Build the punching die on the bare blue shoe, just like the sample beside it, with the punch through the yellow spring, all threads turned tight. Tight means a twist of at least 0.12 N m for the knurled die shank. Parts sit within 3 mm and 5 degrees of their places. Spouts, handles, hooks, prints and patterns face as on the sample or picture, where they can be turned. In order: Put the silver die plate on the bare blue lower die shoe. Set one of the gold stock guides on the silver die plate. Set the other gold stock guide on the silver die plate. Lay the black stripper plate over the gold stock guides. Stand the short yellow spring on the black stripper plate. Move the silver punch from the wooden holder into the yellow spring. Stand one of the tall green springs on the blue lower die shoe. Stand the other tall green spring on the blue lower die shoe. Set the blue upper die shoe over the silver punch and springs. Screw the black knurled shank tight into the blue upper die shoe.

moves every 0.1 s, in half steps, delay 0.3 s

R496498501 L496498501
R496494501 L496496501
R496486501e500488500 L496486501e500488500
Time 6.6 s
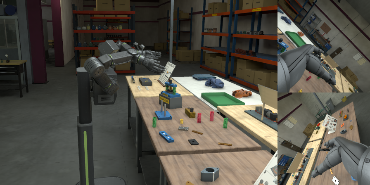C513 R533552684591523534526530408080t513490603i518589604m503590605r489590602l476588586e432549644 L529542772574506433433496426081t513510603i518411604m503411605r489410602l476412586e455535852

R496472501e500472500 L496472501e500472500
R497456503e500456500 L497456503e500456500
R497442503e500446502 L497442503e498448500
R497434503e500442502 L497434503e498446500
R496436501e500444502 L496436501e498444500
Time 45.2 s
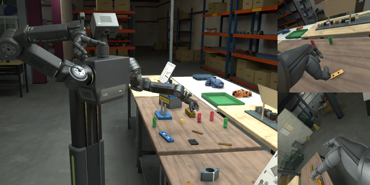C513 R457512495584523451446530421080t513490603i518589604m503590605r489590602l476588586e362510546 L596634703528592473430500429019t514482591i514439591m505463563r491467555l482467550e495589723

hold
L500496502
L501492506502502502500
L501484512506504501500
L502474518511506502500e505472513
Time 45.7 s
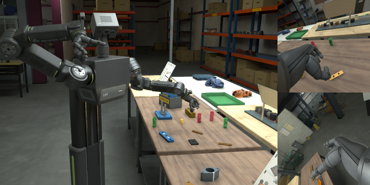C513 R457512495584523451446530421080t513490603i518589604m503590605r489590602l476588586e362510546 L596632703528592473430500429019t514482591i514439591m505463563r491467555l482467550e495588723

L505462521515510501500e508460519
L509454523519512502500e513448522
L513444520521516503500e517440523
L516436515525520503500e523430521
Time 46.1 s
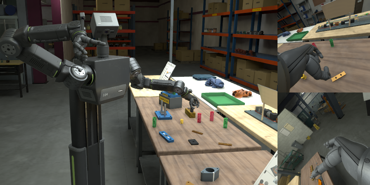C513 R457512495584523451446530421080t513490603i518589604m503590605r489590602l476588586e362510546 L596629705527593476428502430019t514482591i514439591m505463563r491467555l482467550e495586724

L520430506528526504500e529422520
L524428490530532506500e536414516
L528430471531536509500e551416507
L531436448531542511500e561416499
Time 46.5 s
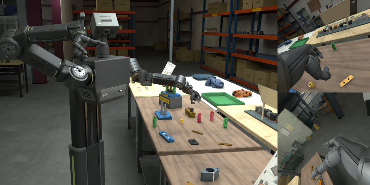C513 R457512495584523451446530421080t513490603i518589604m503590605r489590602l476588586e362510546 L598620709523596485422509439019t514482591i514439591m505463563r491467555l482467550e498577728

L532446423530546514500e568418491
L529460399528550514500e578424481
Re500498498 L529474393522546516500e582432471
Re500500498 L531484403512532518500e582444463
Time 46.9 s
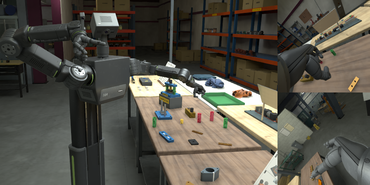C513 R457512495584523451446530421080t513490603i518589604m503590605r489590602l476588586e362510546 L603609704516599499410514459019t514482591i514439591m505463563r491467555l482467550e505563730

L534494414502516518500e581460457
Re500500498 L533506417494506520500e580478453
Re500502498 L527524410486500522500e577494450
L517544404481498525500e572514447
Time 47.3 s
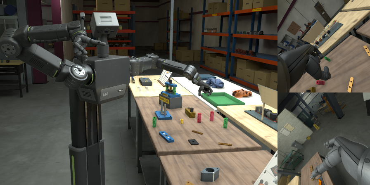C513 R457512495584523451446530421080t513490603i518589604m503590605r489590602l476588586e361509546 L608604688508599507402509483019t514482591i514439591m505463563r491467555l482467550e519550725

L502564401476494530500
L488580402471492535500e559546452
Re500504500 L474594412468486540500e544564457
L461604425465482545500e529576465
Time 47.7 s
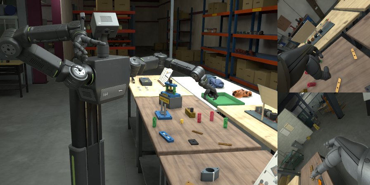C513 R457512495584523451446530421080t513490603i518589604m503590605r489590602l476588586e361510546 L612609673494600500402494484019t514482591i514439591m505463563r491467555l482467550e532548717

L446616442462474550500e511592475
L432630462459464554500e496604482
L429620487460460552500e474602495
L449594499466470530500e462598502
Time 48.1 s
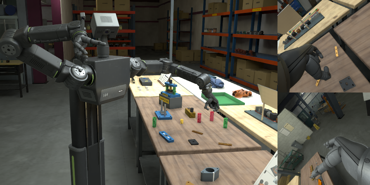C513 R457512495584524451446530421080t513490603i518589604m503590605r489590602l476588586e362510546 L608623657473595482407469480019t514482591i514439591m505463563r491467555l482467550e540556710

L493550495474496492500e451598503
L536506494486518454500e444602496
L559474507497528431500e439602491
L564462539510524424500e428598490
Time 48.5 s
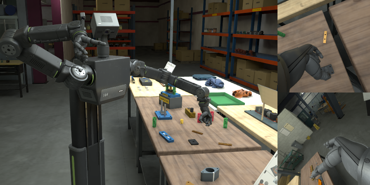C513 R457512495584524451446530421080t513490603i518589604m503590605r489590602l476588586e361510546 L597642653456578455423442474019t514482591i514439591m505463563r491467555l482467550e538574708

L559458579520512424500e420590491
L545458617530500432500e416584490
L526458636530484444500e416582480
L507458630520466461500e422584462
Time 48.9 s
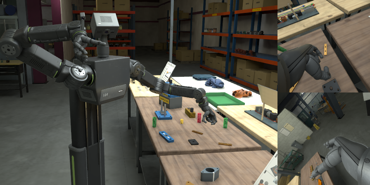C513 R457512495584524451446530421080t513490603i518589604m503590605r489590602l476588586e362510546 L607640655480589458405472487019t514482591i514439591m505463563r491467555l482467550e528591707

L488462609506452474500e434582443
L472474592495446485500e443578431
L459486583490446494500e453568427
L452498576489448498500e460558429
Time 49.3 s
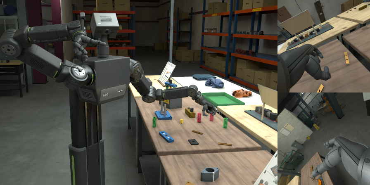C513 R457512495584524451446530421080t513490603i518589604m503590605r489590602l476588586e362510546 L613633677511595470403504475019t514482591i514439591m505463563r491467555l482467550e514604704

L448506569492452502500e467546434
L448510559493458504500e470536441
L453512547495466505500e478528449
L461512535495474505500e485520460
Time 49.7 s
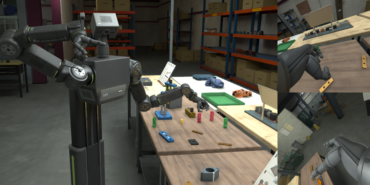C513 R457512495584524451446530421080t513490603i518589604m503590605r489590602l476588586e362510546 L606632692524592470415505447019t514482591i514439591m505463563r491467555l482467550e505616693

L472508523497480503500e490514472
L484504512e494508483
hold
hold
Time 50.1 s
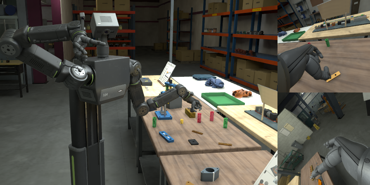C513 R457512495584523451446530421080t513490603i518589604m503590605r489590602l476588586e362510546 L598634700527592472427500431019t514482591i514439591m505463563r491467555l482467550e500622684

hold
hold
L498516500
L498538502
L495574503
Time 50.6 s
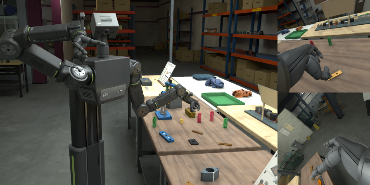C513 R457512495584523451446530421080t513490603i518589604m503590605r489590602l476588586e362510546 L597635701528592473430500429019t514482591i514439591m505463563r491467555l482467550e499623682

L495600505
L493620506
L493622506
L495600505
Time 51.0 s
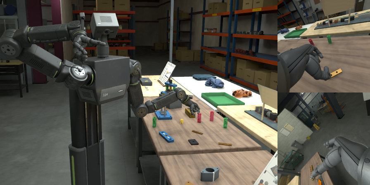C513 R457512495584524451446530421080t513490603i518589604m503590605r489590602l476588586e362510546 L597642702528592472430500429019t514482591i514439591m505463563r491467555l482467550e498623681

L497572503
L498540500
L498518500
L498504500
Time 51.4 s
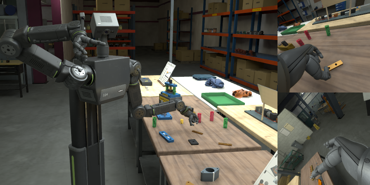C513 R457512495584524451446530421080t513490603i518589604m503590605r489590602l476588586e362510546 L596661702528592472430500429019t514482591i514439591m505463563r491467555l482467550e495625678

hold
hold
L500508500
L502518498
L503532495
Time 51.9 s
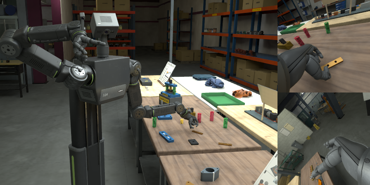C513 R457512495584523451446530421080t513490603i518589604m503590605r489590602l476588586e362510546 L596665702528592473430500429019t514482591i514439591m505463563r491467555l482467550e495625677

L505540495
L503540495
L503532495
L502520498
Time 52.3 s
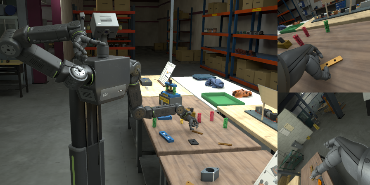C513 R457512495584523451446530421080t513490603i518589604m503590605r489590602l476588586e362510546 L596668702528592472430500429019t514482591i514439591m505463563r491467555l482467550e495625677

hold
L498504500500500502500
hold
hold
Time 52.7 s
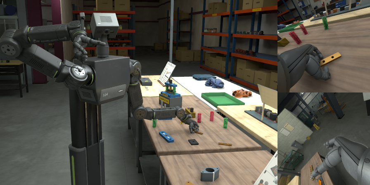C513 R457512495584523451446530421080t513490603i518589604m503590605r489590602l476588586e362510546 L597673701528592473430500429018t514482590i514439591m505463563r491467555l482467550e496625676

hold
Lt500495500i500504500
hold
Li500504500
Li501504501
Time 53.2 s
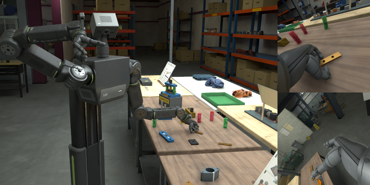C513 R457512495584523451446530421080t513490603i518589604m503590605r489590602l476588586e362510546 L597673701527592473430500429018t514482590i514439591m505463563r491467555l482467550e496625676

Li501504501
Lt499498501i500504501
Lt500497500i500505500
Lt500497500i500505500
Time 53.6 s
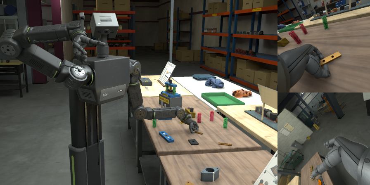C513 R457512495584523451446530421080t513490603i518589604m503590605r489590602l476588586e362510546 L597673701527592473430500429012t515477590i514444591m505463563r491467555l482467550e496625676

Lt500497500i500499500
Lt500498499i501503499m500500499
Lt501492496i502509495m500500497r500499498l500500498
Lt501487493i503515491r500500497l501500498
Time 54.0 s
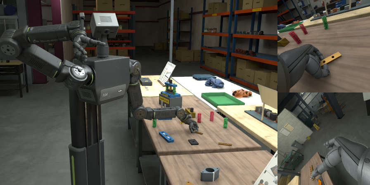C513 R457512495584523451446530421080t513490603i518589604m503590605r489590602l476588586e362510546 L597673701527592473430500429007t515475590i515448592m505463563r491467555l482467550e496625676

Lt501485493i503515491m500500497
Lt501484492i503516491m500500497r500500498l501499498
L498496502r500500498
L497484503m500500497r500500498l500500498
L488462511r500500498l500500498
L478434521t501488494i503512493m500500498r500500498
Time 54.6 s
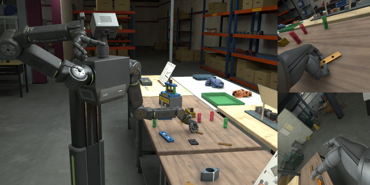C513 R457512495584523451446530421080t513490603i518589604m503590605r489590602l476588586e362510546 L597673701527592473430500429006t515474590i515449591m505463559r491466552l482467548e496625676

L463410537t500493497i501508496m500500498r500499498l500499498
L451392548i500508495m500500498r500499498
L441386556t502491496i498510494m500500498l500499498
L438384561t502489495i501511493m500499498r500499499
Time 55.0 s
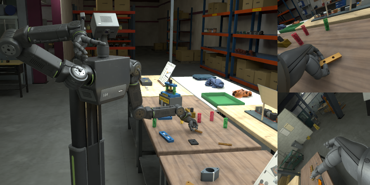C513 R457512495584524451446530421080t513490603i518589604m503590605r489590602l476588586e362510546 L595668703527592473430500429005t515474590i517449592m505463556r492466550l482467545e494625677

L436396570500494498500t502487494i502513492r500499499l500499499
L434416580498488498500t502485493i503514491
L431442593497478497500t502484491i503515490r500499499
L428466608495470495500e461486525
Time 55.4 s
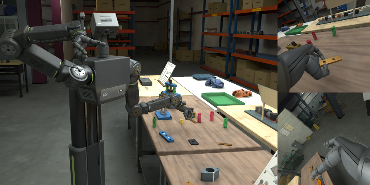C513 R457512495584523451446530421080t513490603i518589604m503590605r489590602l476588586e362510546 L586650711528592473430500429006t515475590i515449592m505463553r492465548l482466543e487623684

L424484618497464495500
L423492624496460493500t502484492
L423496624496458493500
L423498624496458493500
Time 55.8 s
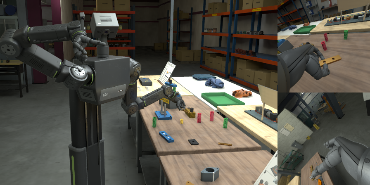C513 R457512495584523451446530421080t513490603i518589604m503590605r489590602l476588586e362510546 L575639726532591474438500422006t515474590i516449592m505462552r492464547l481465543e481621690

L423498624499458494500
L423498624499458494500
L423496624499458494500
L425496621498458492500
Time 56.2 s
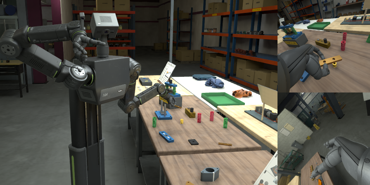C513 R457512495584523451446530421080t513490603i518589604m503590605r489590602l476588586e362510546 L563637747541589480457500410006t515474590i517449592m505462552r492464547l481465543e476619692

L425498621500458492500
L425496623502458491500
L432504616503460493500
L443514603501464494500
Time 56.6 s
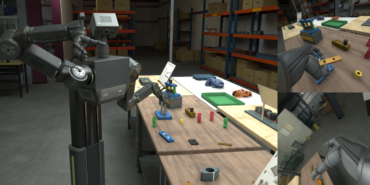C513 R457512495584523451446530421080t513490603i518589604m503590605r489590602l476588586e362510546 L550637768548587489480499402006t515474590i517449592m505462552r492464547l481465543e475617696

L467534581501472496500
L496558556502480498500
L522576532
L536588514
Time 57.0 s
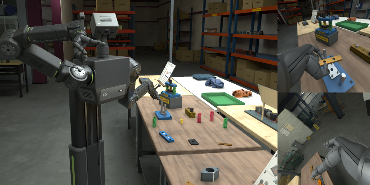C513 R457512495584523451446530421080t513490603i518589604m503590605r489590602l476588586e362510546 L539637789553585501502500400006t515474590i517449592m505462552r492464547l481465543e477613702

L538582504
L531566501
L522544499
hold
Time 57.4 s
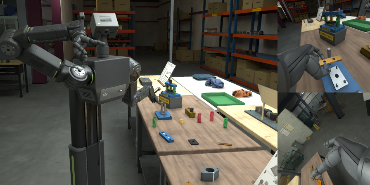C513 R457512495584523451446530421080t513490603i518589604m503590605r489590602l476588586e362510546 L540648797554584505511499401006t515474590i517449592m505462552r492464547l481465543e484612704

hold
Lt503486493i502514491
Lt502491496i500510494
Lt502493497i501507496
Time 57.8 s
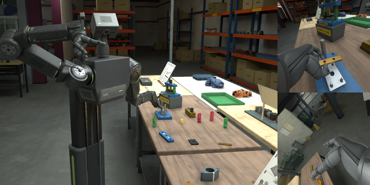C513 R457512495584523451446530421080t513490603i518589604m503590605r489590602l476588586e362510546 L544657797554584506511500401006t515474590i517449592m505462552r492464547l481465543e489611705

hold
hold
L500500498501500496500t500493497
L498502498504504491500
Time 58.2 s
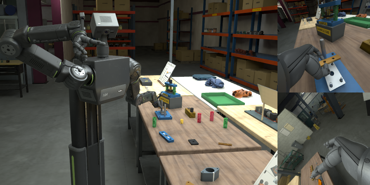C513 R457512495584523451446530421080t513490603i518589604m503590605r489590602l476588586e362510546 L544658797554584506511500401006t516475590i515449592m505462552r492464547l481465543e489611705

L495504497507508484500
L494506499509512477500
L492510500509510477500
L492512500507506484500t500492497i501508496
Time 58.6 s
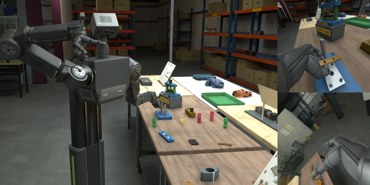C513 R457512495584523451446530421080t513490603i518589604m503590605r489590602l476588586e362510546 L544658797556583506511500401006t517475590i515449592m505462552r492464547l481465543e489611705

L496514499504502491500t500493497i501507496
L500512498
L500514498
L500514498t500492497i502509496
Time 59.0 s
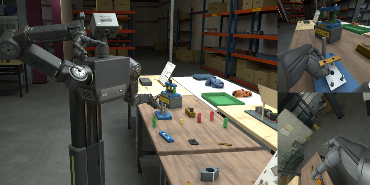C513 R457512495584523451446530421080t513490603i518589604m503590605r489590602l476588586e362510546 L544659797565576506505504400006t516475590i515449592m505462552r492464547l481465543e485611705

L500516498t500490496i502511494
L500514498t500488495i502512493
L498514498t500492496i502509495
L500512498t500493497i502507496
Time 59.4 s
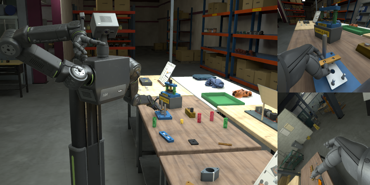C513 R457512495584523451446530421080t513490603i518589604m503590605r489590602l476588586e362510546 L544662797567574507505505400006t516474590i515449592m505462552r492464547l481465543e485611706

L500512498
Lt499492497i501509495
Lt499490496i501511494
Lt499488495i502512493
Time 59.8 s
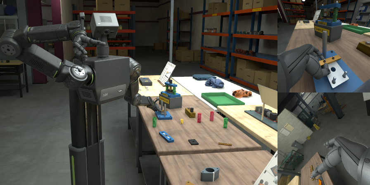C513 R457512495584523451446530421080t513490603i518589604m503590605r489590602l476588586e362510546 L544664797566574507505505400006t516474590i515449592m505462552r492464547l481465543e486610706

Lt500487494i503514492
Lt500485493i503515491
Lt500484492i503516490
Lt500491496i502509495
Lt500499500i500501500
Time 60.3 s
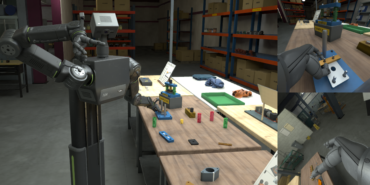C513 R457512495584523451446530421080t513490603i518589604m503590605r489590602l476588586e362510546 L544665797567574507505505400006t517474590i515449591m505462552r492464547l481465543e487610707

L502502498t500501500i499499500
Lt500502500i499498500
Lt499503500i499498500
Lt499503501i499497500
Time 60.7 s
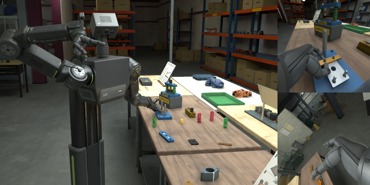C513 R457512495584523451446530421080t513490603i518589604m503590605r489590602l476588586e362510546 L544665797566574507505505400006t517474590i516449592m505462552r492464547l481465543e487610707

L493498497t497509501i498491500m500502503r500500501l500500501
L479496497t496510501i499492500m500501504r500502505l501502504
L452490494t495510500m500501508r500501504l500501503
L420482489t495506500m500500507l501502504
